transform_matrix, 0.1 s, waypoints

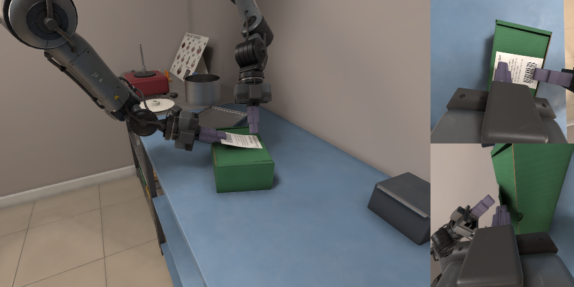R 173 -33 107, 96 11 -26, -26 -3 -97, 0. L 263 -21 126, 5 -46 -89, -99 -11 0, 0. Base. Camera 182 -647 425, -4 88 -48, 100 3 -2
right matrix: 0.116 -0.256 0.960 0.173 -0.993 -0.031 0.111 -0.033 0.002 -0.966 -0.258 0.107; gripper: 0.000
left matrix: 0.101 -0.994 0.049 0.263 -0.883 -0.112 -0.456 -0.021 0.459 0.003 -0.888 0.126; gripper: 0.000
base: 0.000 0.000 0.000

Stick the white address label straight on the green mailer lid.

right matrix: 0.115 -0.258 0.959 0.173 -0.993 -0.031 0.111 -0.033 0.001 -0.966 -0.260 0.106
left matrix: 0.101 -0.994 0.050 0.263 -0.882 -0.113 -0.459 -0.027 0.461 0.002 -0.887 0.111
base: 0.001 0.000 0.001
